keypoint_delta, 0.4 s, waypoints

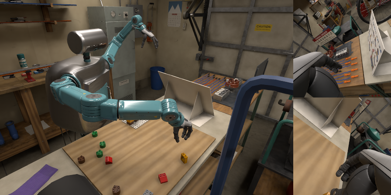R 164 525 623, 0 100 1, 82 -1 57, 27, tips 15 26 124, 24 68 126, 6 68 125. L 22 250 1404, 0 100 0, -97 0 22, 96, tips 15 12 123, 21 -106 124, 4 -106 125. Base. Camera 657, 0 45 89, 100 -1 0

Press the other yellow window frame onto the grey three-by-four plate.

R525524475492499504508500494t500500500i499500500m500500500 L501500500 B500500500
